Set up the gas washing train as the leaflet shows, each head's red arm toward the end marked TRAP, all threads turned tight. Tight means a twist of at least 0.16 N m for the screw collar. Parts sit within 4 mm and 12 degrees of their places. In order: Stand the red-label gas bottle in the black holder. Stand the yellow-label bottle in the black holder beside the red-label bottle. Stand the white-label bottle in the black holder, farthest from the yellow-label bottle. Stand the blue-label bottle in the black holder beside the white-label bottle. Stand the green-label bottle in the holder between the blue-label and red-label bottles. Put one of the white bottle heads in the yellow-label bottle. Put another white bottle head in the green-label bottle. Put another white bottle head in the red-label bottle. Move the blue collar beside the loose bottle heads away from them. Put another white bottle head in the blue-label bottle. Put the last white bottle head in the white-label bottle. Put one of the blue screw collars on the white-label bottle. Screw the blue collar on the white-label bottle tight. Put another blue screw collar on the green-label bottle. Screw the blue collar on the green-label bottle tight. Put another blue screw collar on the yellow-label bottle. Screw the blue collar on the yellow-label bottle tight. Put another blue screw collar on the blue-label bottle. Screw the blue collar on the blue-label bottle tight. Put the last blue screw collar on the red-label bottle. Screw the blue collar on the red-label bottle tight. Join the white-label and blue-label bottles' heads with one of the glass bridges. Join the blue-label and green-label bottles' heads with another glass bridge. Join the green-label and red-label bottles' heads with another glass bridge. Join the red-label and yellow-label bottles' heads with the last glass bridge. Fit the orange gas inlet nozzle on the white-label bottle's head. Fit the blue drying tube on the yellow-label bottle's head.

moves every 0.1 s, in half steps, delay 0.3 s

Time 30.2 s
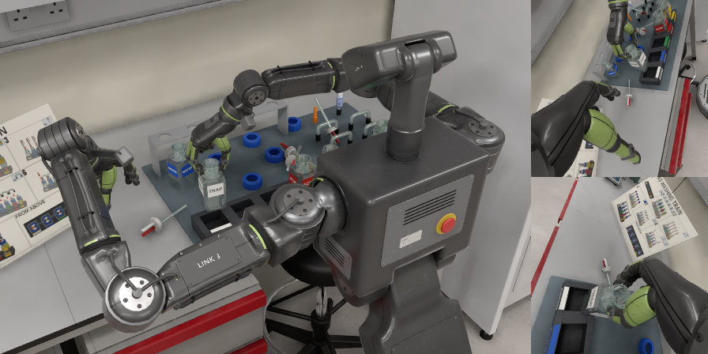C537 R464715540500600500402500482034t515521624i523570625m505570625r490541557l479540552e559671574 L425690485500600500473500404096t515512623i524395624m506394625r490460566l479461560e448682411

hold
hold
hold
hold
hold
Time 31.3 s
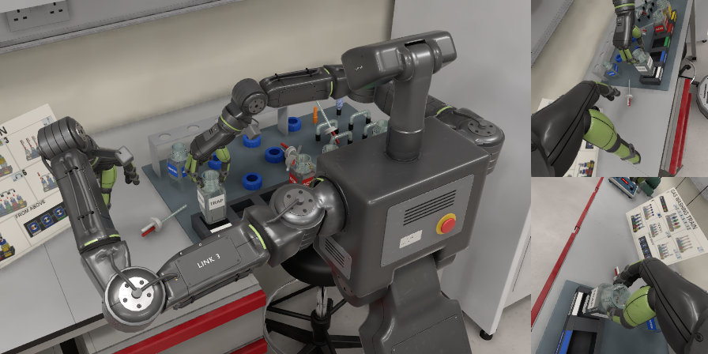C537 R465718533500600499404500473034t515521624i523570625m505570625r490542556l478542551e558674573 L425690485500600500473500404096t515512623i524395624m506394625r490460566l479461560e448682411

R503534499
R503522499
hold
hold
Rt501522495i499488498m500490497 L509508535500498500500t500495501i500507501m500506500
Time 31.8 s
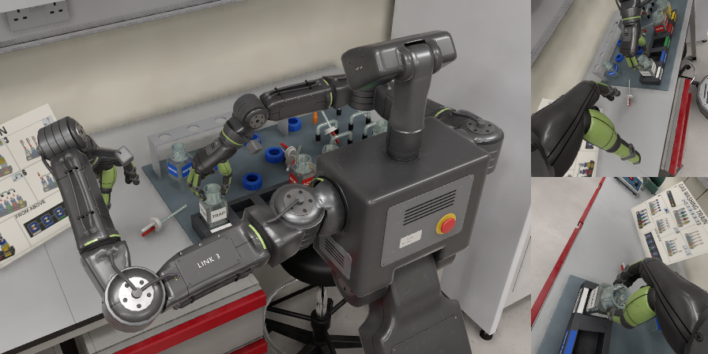C537 R465728533500600499404500472034t515521624i523570625m505570625r490542556l478542551e558680574 L425690485500600500473500404096t515512623i524395624m506394625r490460566l479461560e448682411

R504492500t500507499i500496499m500496499 L514520572500494500500t500488501i500515501m500512500
R506462501t500499500i500501500m500501500e496474498 L521530601500492500500t500487501i500514501m500512500
R515432505t500497500i500503500m500503500e505456502 L523534615500492500500t500487500i500511500m500512500e471478551
R555434518502506501500t500496500i500505500m500505500 L525536621502492501500t500495500i500504500m500505500
R601456534501512498500t500494500i500509500m500508500r500500503l501498504 L526540619502490501500t500495500i500503500m500505500
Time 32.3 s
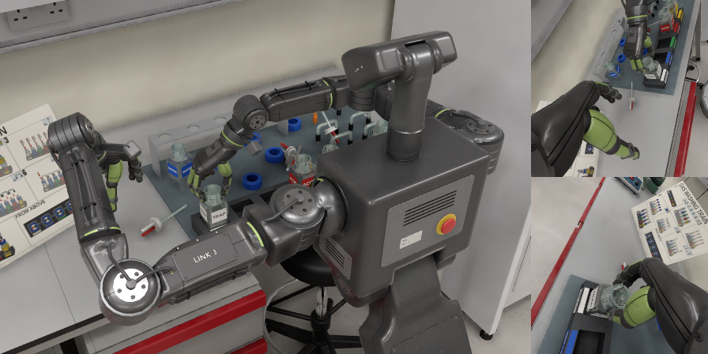C537 R465727533500600499404500472036t515520624i524570625m505570625r490542556l478542551e558680574 L426693495500600500476500403084t515504624i524406626m506403625r490460566l479461560e446681414

R620460540500514500500t500496500i500506500r500499504l500499503 L526532619502490501500t500495500m500502500
R626470542500514500500m501504500r500498507l501498506 L525534621502490501500t500485500i499506500m500506500r500500498l500500498
R623472543499514497500m501501500r500500504l500499503e612482539 L523536622502490501500t500495500i500502500m500503500r500499500l500500499
R621472543499514497500r500500504l500500503e617478528 L521538621502490501500t500503500i500499500m500501500r500500501l500501500
R622472541501514498500t500501500l500500502 L521536621501490503500r500500501l500500501
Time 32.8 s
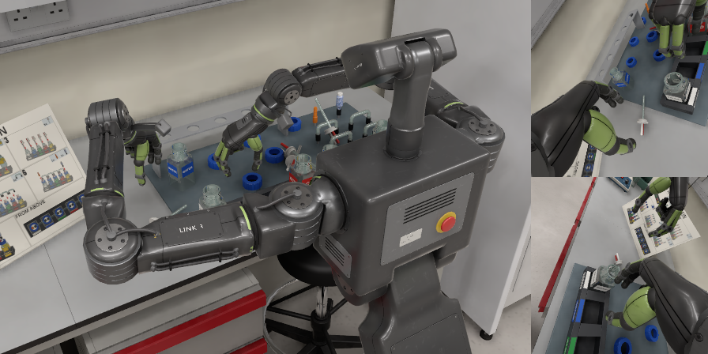C537 R486713541499600500402499480051t515514624i524579625m506579625r490542559l478540554e574671583 L432703528501600500484500401064t515492624i524414626m506412625r490460566l479461560e437676432

R624472542501516498500r500500502l501499502 L523536622501490503500e497496615
R624470542498516499500r500500502l501500501 L523534622502488501500e506496610
R626470542498514499500l501500501 L522534619502488501500e514504611
R624472542499514497500r500499501 L520532603502492501500e520504598
R623472543501514498500 L516524583502494501500e522508584
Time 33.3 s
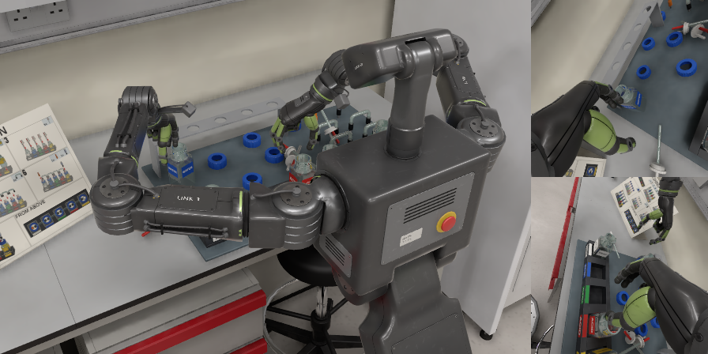C537 R518706553499600500400499494050t515514624i524579625m506580625r490541565l478539559e607667590 L437713562500600499493499400063t515492624i524414626m506414625r490460566l478461560e433675461

R622472541501514498500 L508512547e516504549
R622468541499514497500 Le506498516
R622470541499514497500 L499498497501498503500
R620470540500516500500 L500496496502498501500
R619472542500516500500
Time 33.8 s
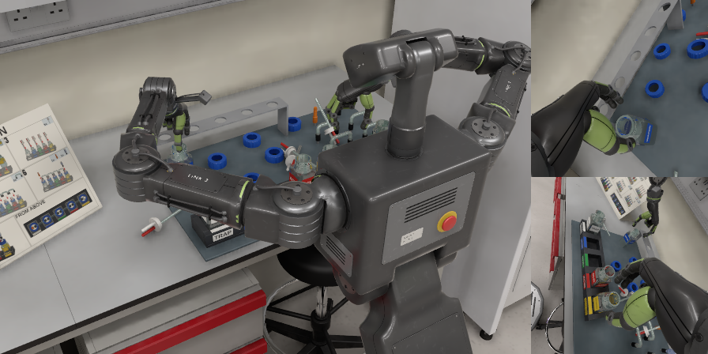C537 R552699566499600500400499508050t515514624i524579625m506580625r490540566l479539559e645669581 L440720584501600499498499400063t515492624i524414626m506414625r490460566l478461560e438676484

R618472544499514497500
R605476540499512497500
R585480531501510498500
R548486515
R516494503
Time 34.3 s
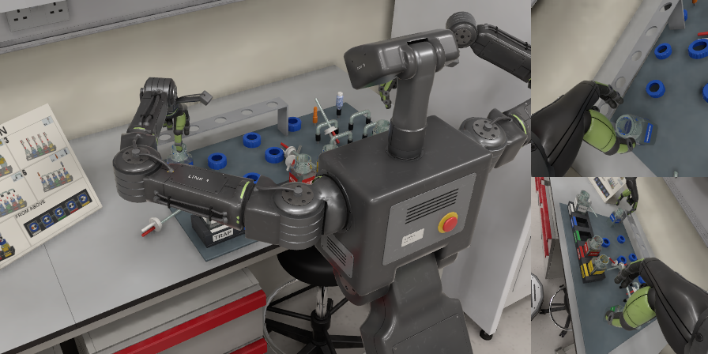C537 R584691577499600500402499522050t515514624i524579625m506580625r490540566l479539559e672676558 L440720583500600500499500400063t515492624i524414626m506414625r490460566l478461560e437676484

hold
R498498499
hold
hold
R500498496
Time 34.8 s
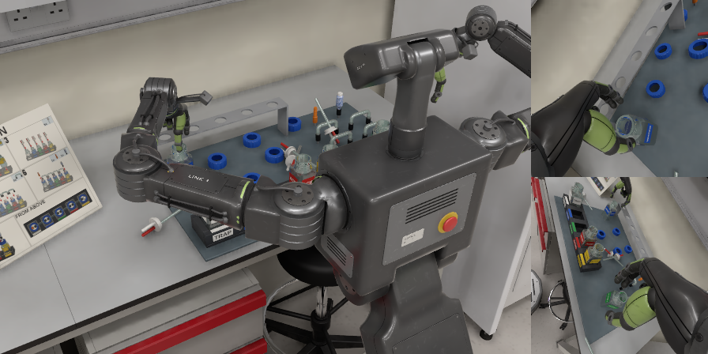C537 R592689580500600501403500525050t515514624i524579625m506580625r490540566l479539559e677678551 L440720583500600500499500400063t515492624i524414626m506414625r490460566l478461560e438676484

L499496497
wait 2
R499498497
hold
L496506494t500495500i500504500m500505500
L491522491500498500500
L488534493t500495500m500505500
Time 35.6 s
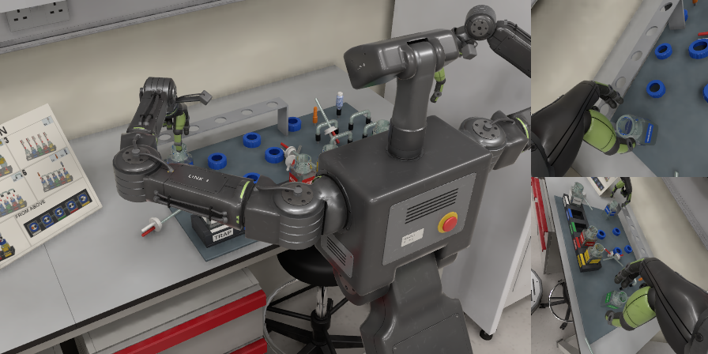C537 R592689580500600501403500525050t515514624i524579625m506580625r490540566l479539559e677678551 L440720583500600500499500400063t515492624i524414626m506414625r490460566l478461560e438676484

L492538494t500496500i500504500m500505500
L495528496t500496500i500504500m500505500
L499514497t500496500i500505500m500505500
Lt500496500i500505500m500505500
Lt500496500i500506500m501505500
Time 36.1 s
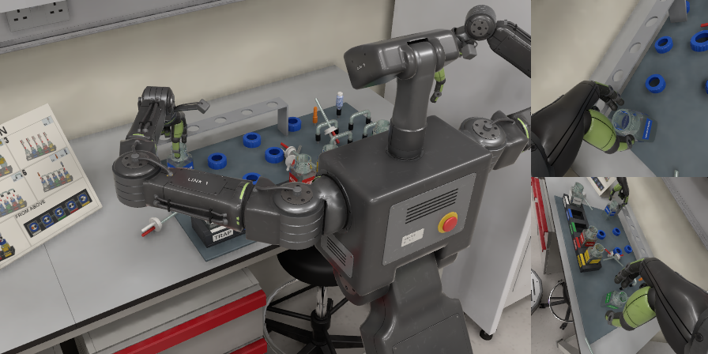C537 R592689580500600501403500525050t515514624i524579625m506580625r490540566l479539559e677678551 L438726582500600500500500400053t515487624i524418626m506420625r490460566l478461560e437679483

Lt500496500i500506500m501505500
Lt500496500i500506500m500502500
Lt500496500i500506500m500499500
Lt500495499i500503499m500503499
Lt501485497i499508498m500509497r500500498l501500498
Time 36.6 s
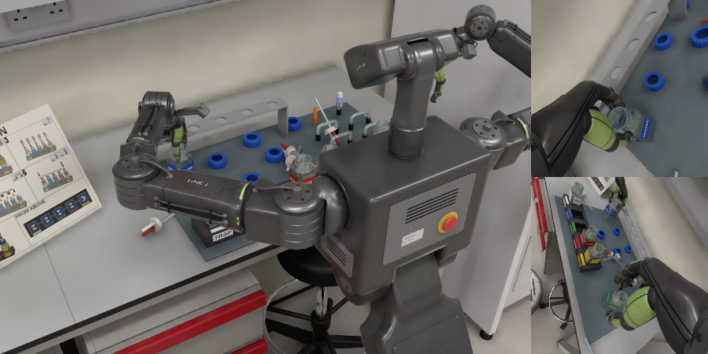C537 R592689580500600501403500525050t515514624i524579625m506580625r490540566l479539559e677678551 L438728582500600500500500400039t515481624i524427626m507427626r490460566l478461560e437680483

Lt502479495i498511497m499511497r500500497
L501480498r500500497l501500497
L501448498t502479495i499512497m500510497r500500497
L502412496502500501500t502478495i499513497m500511497r500500497l501500497
L504388495t502476494r500500497
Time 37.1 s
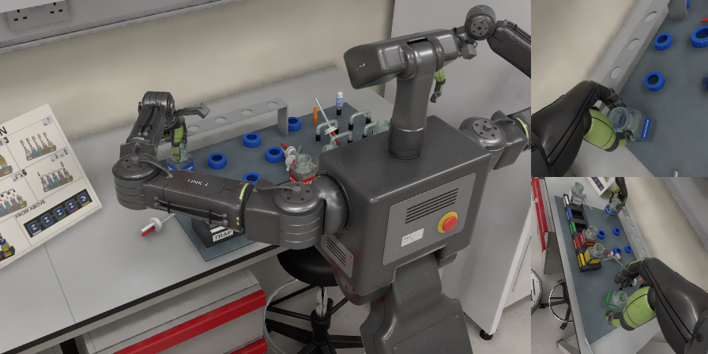C537 R592689580500600501403500525050t515514624i524579625m506580625r490540566l479539559e677678551 L438728582500600500500500400035t515479624i524429626m506429625r490460564l479461558e437680483

L520386480500504500500t502473492i498514496m500513496r500500497l500500498e502452495
L546402461500508500500t502471491i498515496m500513495r500499497l500500498e498454475
L566434440500512500500l500500498
L582468425498518499500r500499498l500499498
L589488417498520499500m499514495
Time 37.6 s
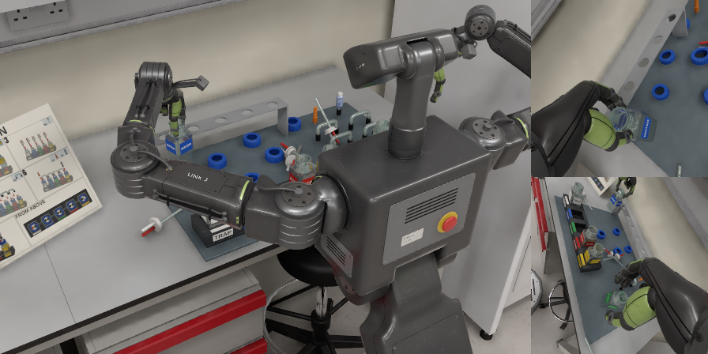C537 R592689580500600501403500525050t515514624i524579625m506580625r490540566l479539559e677678551 L440706581500600500499500400034t515479624i524430625m506430625r490460560l479461554e437671482

L592498416498520499500
L593500419498518499500r499499499l500499499e492500453
L593500419499518497500e496496459
L583516425499518497500e496504463
L570550437498516499500t503472491r500498499l500499500e496516470
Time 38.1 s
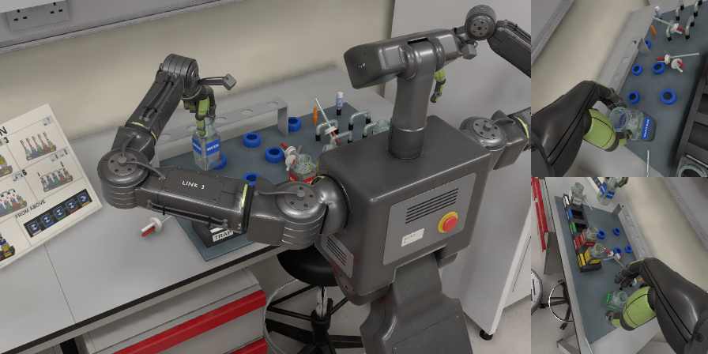C537 R592689580500600501403500525050t515514624i524579625m506580625r490540566l479539559e677678551 L462697562499600500484500401034t515479624i524430625m506430625r490459557l479460552e435668469

L547572457498510499500
L520576480499504497500
L505558493
L499526497
hold
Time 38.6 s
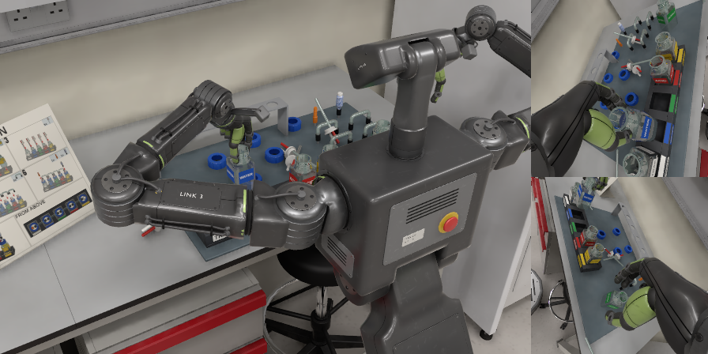C537 R592689580500600501403500525050t515514624i524579625m506580625r490540566l479539559e676678551 L482707545499600500470499405034t515479624i524430625m506430625r490457556l478458551e433671460

L502496496
hold
L503504499
L503516503
L504526502
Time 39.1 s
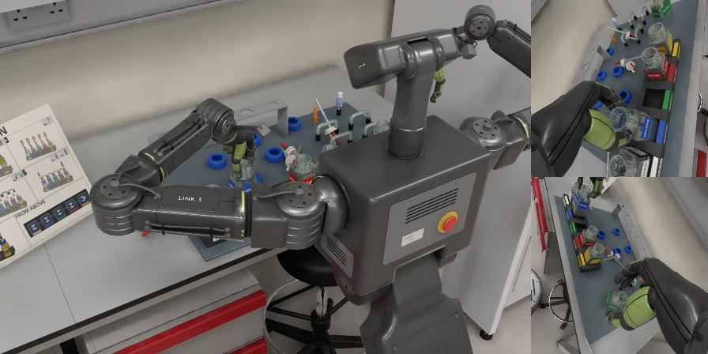C537 R592689580500600501403500525050t515514624i524579625m506580625r490540566l479539559e677678551 L483715544500600499470499405034t515478624i524430625m506430625r490457556l478458551e433674459

L503530499502500501500
L501534498
L500538496
L500530496
L501514498
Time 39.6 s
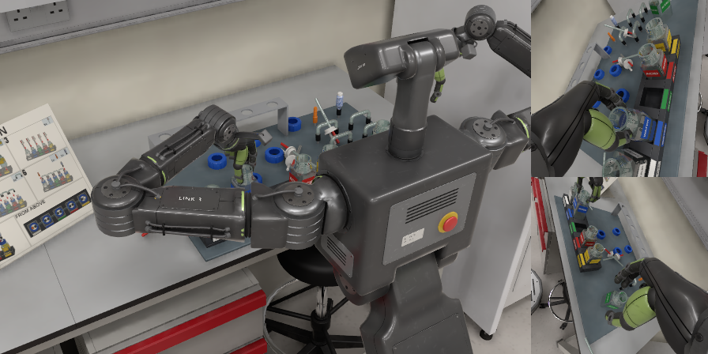C537 R592689581500600501403500525050t515514624i524579625m506580625r490540566l479539559e676678551 L483720545499600500470500405034t515479624i524430625m506430625r490457556l478458551e433676459

hold
hold
hold
R489522519500510500500t500493500i500507500m500507500 Lt501485497i499508498m500507498
R476548544500520500500 L499492497t500501500i500501500m500501500
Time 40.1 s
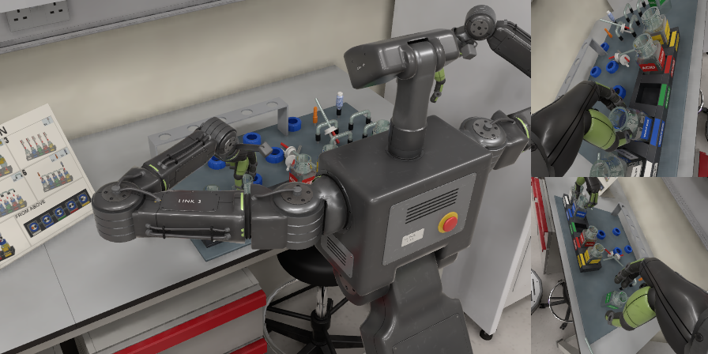C537 R592689580500600501403500525050t515514624i524579625m506580625r490540566l479539559e677678551 L483727545499600500470500405034t515479624i524430625m506430625r490457556l478458551e433679459

R468568562500526500500 L497462497t500502500i500498500m500498500
R463578573499530502500 L494430489t500503500i500496500m500496500e501472487
R462584577499532502500 L474418456t500506500i500491500m500491500r500501502l500501501e504472447
R462582575502532501500 L452422420500498500500r500502505l501502505e509484401
R465570563502530501500 L442426400t500503500r500501504l500501503
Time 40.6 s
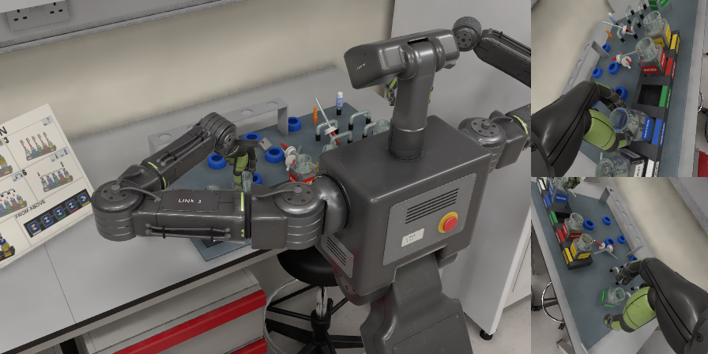C537 R587701591500600500408501539063t514508624i524586625m506586625r490540566l479539559e675678554 L483722545499600500470500405038t515482624i524428626m506428625r490457556l478458551e433678459

R472556549502524501500 L441430397i499499500r500503504l501501505
R483532528 L441432397498498499500m501500500r500502504l501501504
L443432402
R502498501502502501500 L448438414r500500502l500500502
L459450429r500500502l500500501
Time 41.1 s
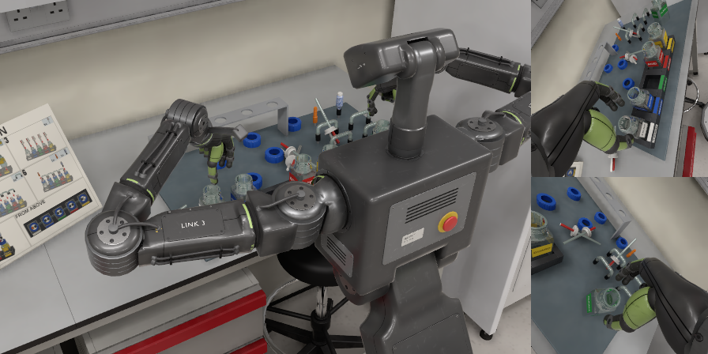C537 R578720608500600499421501561064t514508624i524586625m506586625r490540566l479539559e668679563 L470701522499600501471501404051t515486624i524420626m506420626r490460561l478460556e437675434

L477472459
hold
L499500497r500499501
L500500500
hold
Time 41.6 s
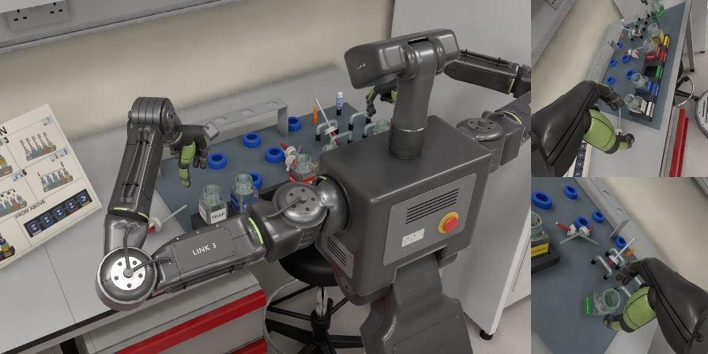C537 R578721609499600499421500562064t514508624i524586625m506586625r490540566l479539559e667680564 L460689505500600501471501404051t515486624i523421626m507420626r490460565l479461559e443678418

L501498498500498500500
R500508500501500498500t501506500i500495500m500495500
R499524502503498499500
R499536502t500506500i500495500m500495500
R500538500t500504500i500495500m500495500
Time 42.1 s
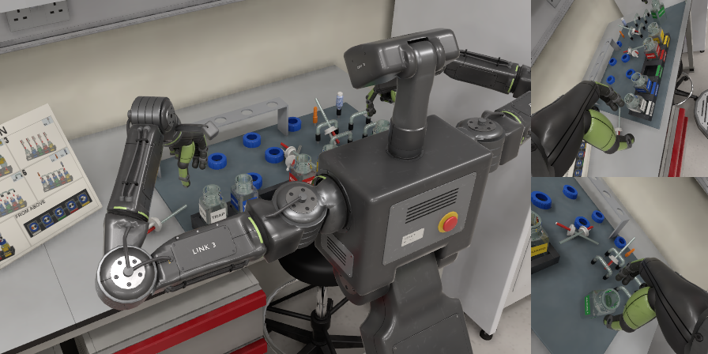C537 R578721609500600500421500562064t514508624i524586625m506586625r490540566l479539559e667680564 L459690505500600500472500404051t515486624i523421626m507420626r490460566l479461559e443678418

R500528500t500504500i500495500m500495500
R501514498t500504500i500495500m500495500
Rt500504500i500495500m500495500
Rt500504500i500495500m500495500
Rt500504500i500495500m500495500
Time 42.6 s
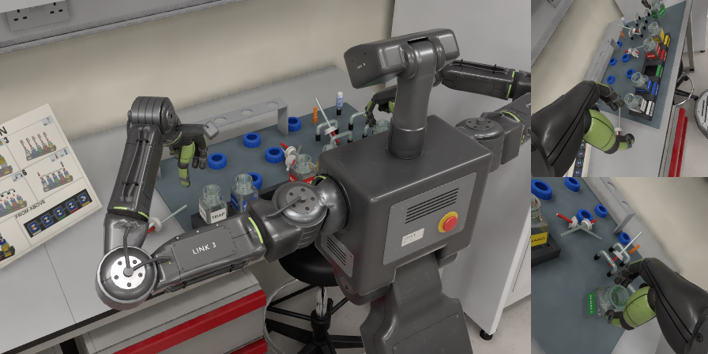C537 R577729610500600500421500561047t515516624i524577625m506578625r490540566l479539559e667681564 L459690505500600500472500404051t515486624i523421626m507420626r490460566l479461559e443678418

Rt500501500i500495500m500495500
Ri500499500m500499500
Rt501511498i499495499m500496498r500500499l500500499
Rt502523495i499491498m500491497r500500497l500500497
Rt502530491i498486496m499487495
R501478498t502528492r500500497l501501497
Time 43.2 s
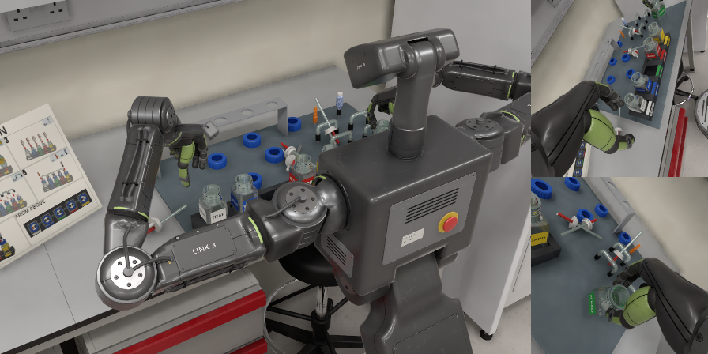C537 R577730610500600501421500561038t515518625i524571626m506572626r490540566l479539559e667681564 L459690505500600500472500404051t515486624i523421626m507420626r490460566l479461559e443678418

R501444498t502528492i498484496m499485495r500500497l501501498
R501410498l501501498e495480507 Le500502500
R499384497r500500497l500500498e489474510
R487374490501496498500
R467382475501492498500t502529491m500487496r500501497l500500498
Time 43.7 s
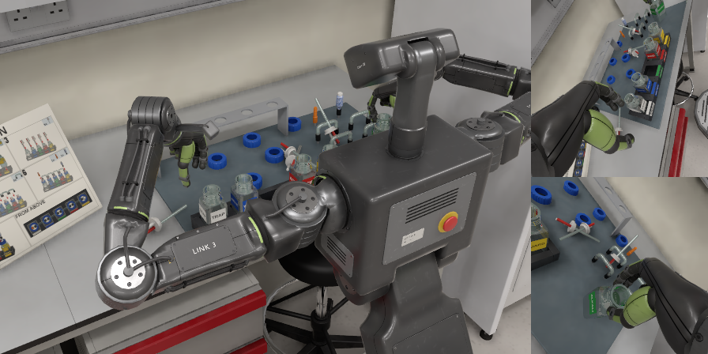C537 R578722609500600500421500561034t515521624i523570625m505570625r490540561l479540555e667680564 L459690505500600500472500404051t515486624i523421626m507420626r490460566l479461559e443678418

R442408457500486500500
R417440439498480499500
R403470428498478499500m500486495r500501498l500501499e432472549
R398488424500476500500e430470544
R398496424500476500500
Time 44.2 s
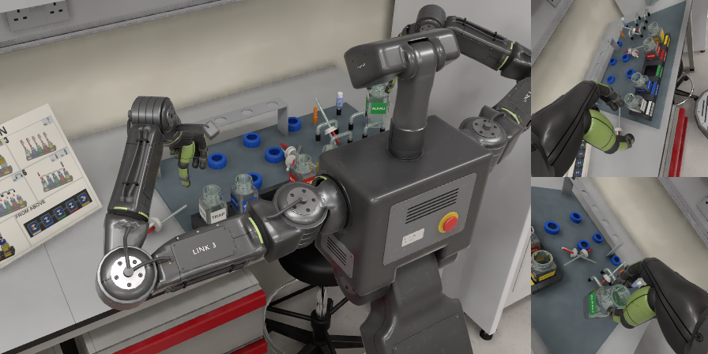C537 R568694603500600501416500555034t515521624i524570625m506571625r490541558l479540552e660673571 L459689505500600500472500404051t515486624i523421626m507420626r490460566l479461559e443679418

R399498422500476500500r500502499l500501499
R399498422499476502500
R400498425499476502500
R400498425500476500500e393474520
R400498425500476500500
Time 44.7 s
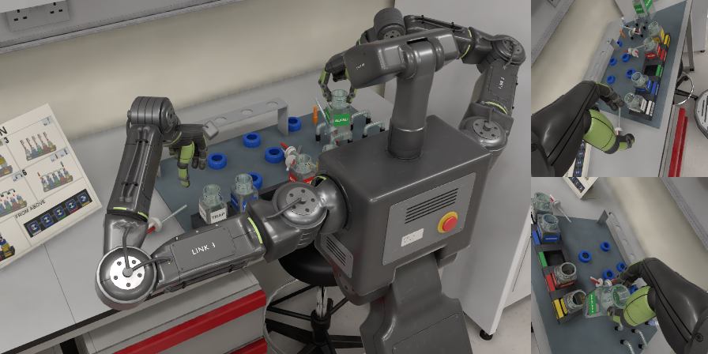C537 R540692582501600501406501534034t515522624i524570625m506571625r490543556l478542551e638666584 L459690505500600500472500404051t515486624i523421626m507420626r490460566l479461559e443679418

R402502426501476503500
R403514427501478503500
R421542441499482502500
R451582463499488502500e443538501
R479600484499494502500e478546506
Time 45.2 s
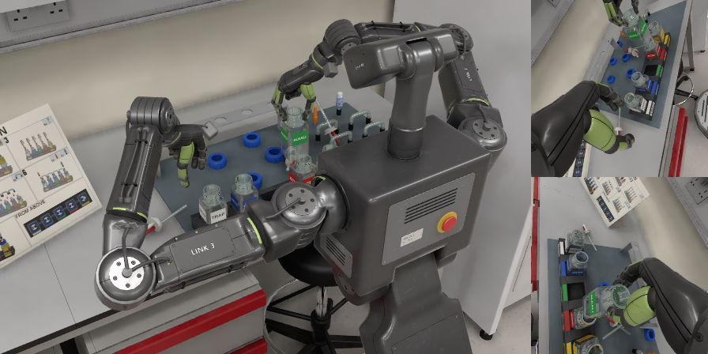C537 R512693562501600501401501512034t515522624i524570625m506571625r490543556l478542551e608661589 L459690505500600500472500404051t515486624i523421626m507420626r490460566l479461559e443679418

R498594495
R506564501
R504528500
R503504499
hold
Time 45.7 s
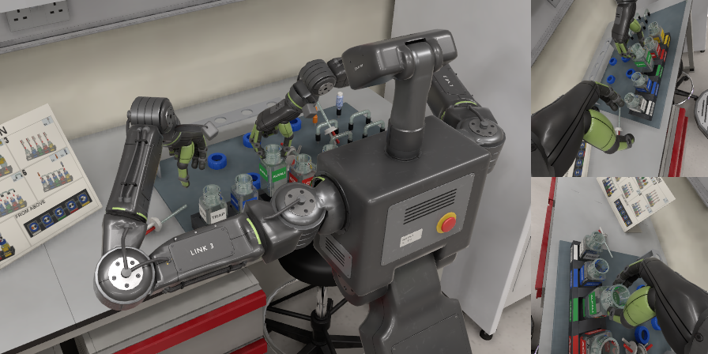C537 R501715555501600500400501504034t515522624i524570625m506571625r490543556l478542551e594670589 L459690505500600500472500404051t515486624i523421626m507420626r490460566l479461559e443679419

hold
hold
hold
R505498502
R505498502
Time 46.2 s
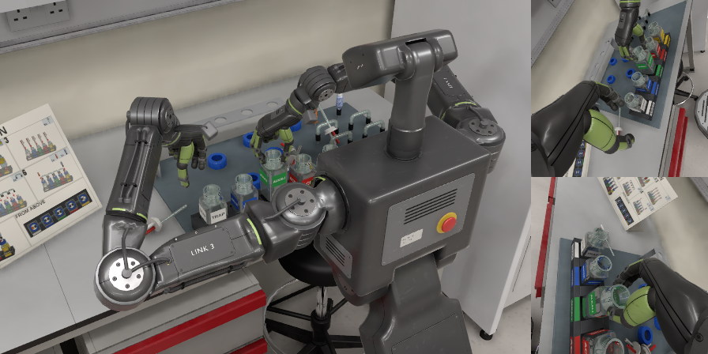C537 R501717555500600500400500504034t515522624i524570625m506571625r490543556l478542551e594672590 L459690504500600500472500404051t515486624i523421626m507420626r490460566l479461559e443679418

hold
hold
R506508496
R507518494501502503500
R504526495
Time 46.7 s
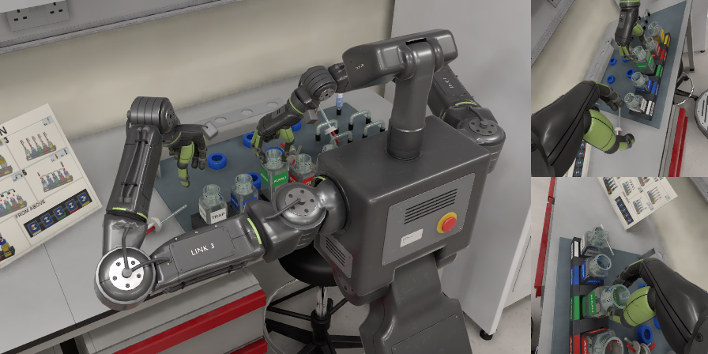C537 R502717555500600500400500504034t515522624i524570625m506571625r490543556l478542551e595672590 L459690505500600500472500404051t515486624i523421626m507420626r490460566l479461559e443679418

R503530499
R503534499
R504534500
R504520500
hold
